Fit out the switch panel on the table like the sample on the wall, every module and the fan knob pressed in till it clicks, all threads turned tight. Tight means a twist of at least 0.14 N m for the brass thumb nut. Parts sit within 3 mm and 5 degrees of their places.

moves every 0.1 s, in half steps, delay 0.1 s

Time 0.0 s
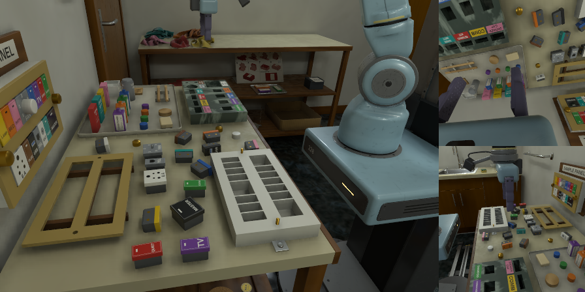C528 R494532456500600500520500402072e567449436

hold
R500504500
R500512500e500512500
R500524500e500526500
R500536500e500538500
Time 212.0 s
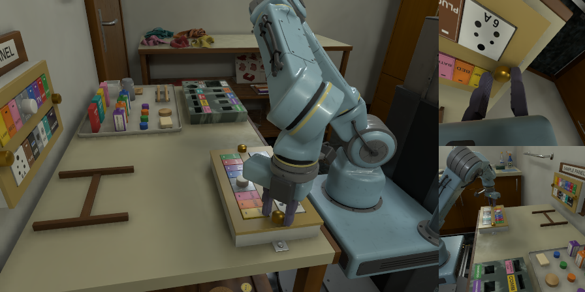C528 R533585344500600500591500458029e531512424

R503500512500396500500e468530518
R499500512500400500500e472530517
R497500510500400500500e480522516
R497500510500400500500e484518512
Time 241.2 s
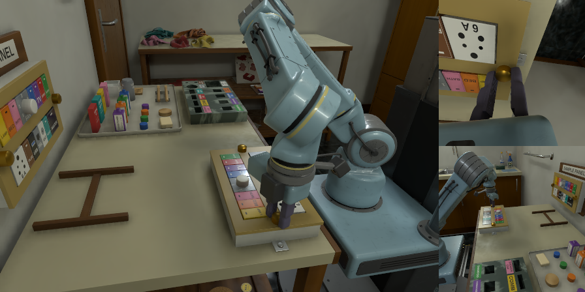C528 R531586343500600500546500411021e528516423

R492502499500608498500
R494502499500604500500
R494502501500596500500e516486498
R496502502500582500500
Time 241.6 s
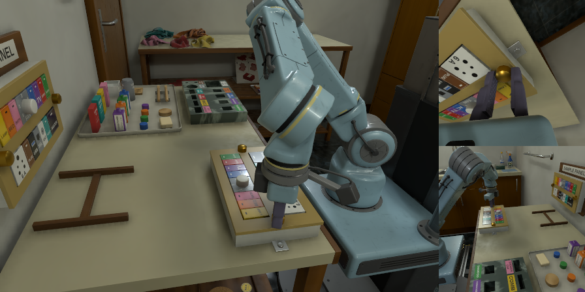C528 R529586343500600500470500404021e532512422

R494502501500570500500
R496502502498560500500
R498500500498538500500
hold
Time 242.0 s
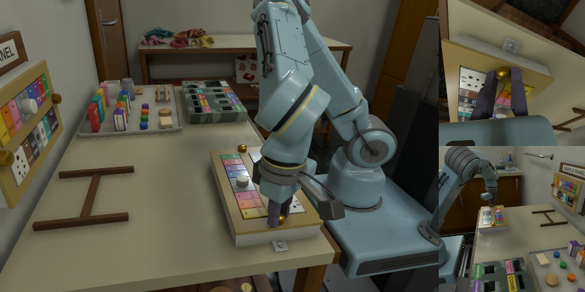C528 R528586344500600500429500430021e535509421

hold
R498502498500502500510
R497500496
R497498496
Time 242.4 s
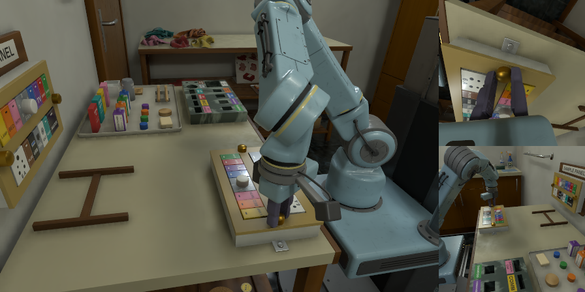C528 R528586343500600500428500431024e535509421

R498496500
R500496500
hold
hold
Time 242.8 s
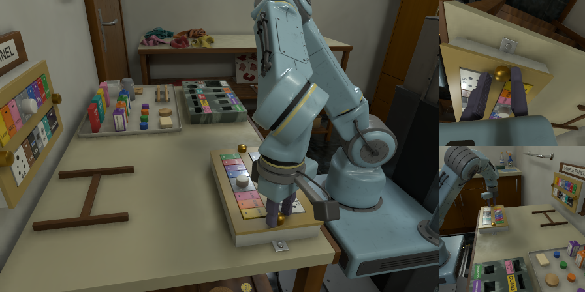C528 R528585343500600500427500431031e535509421

hold
R500482500
R500458500500500500540
R500432500500500500540
R500418500500500500540
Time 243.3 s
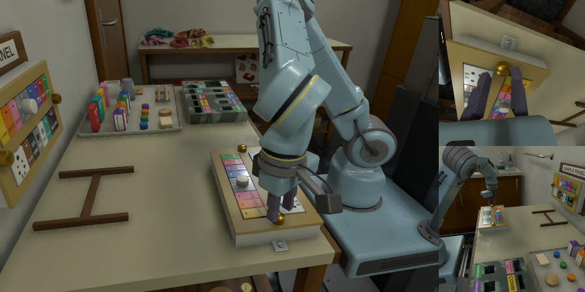C528 R528580343500600500428500431032e537507421

R500404500
R500404500e534478504
R500416500
R500438500
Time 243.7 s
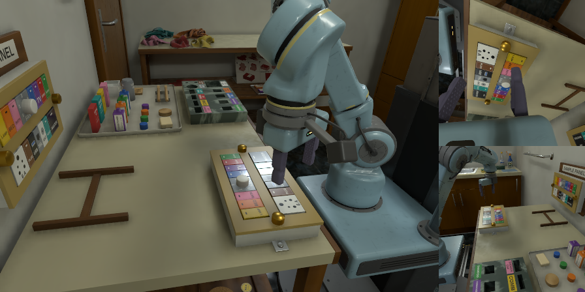C528 R528561343500600500428500431072e545502423

R500466500
hold
hold
hold
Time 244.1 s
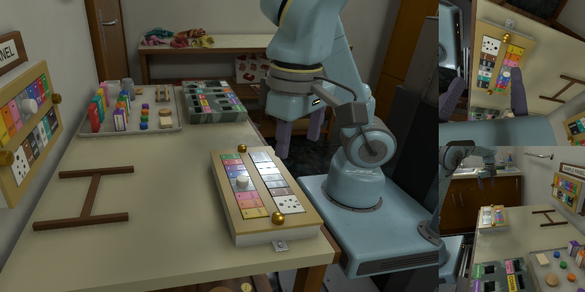C528 R528553343500600500428500431072e548500422

hold
hold
hold
hold
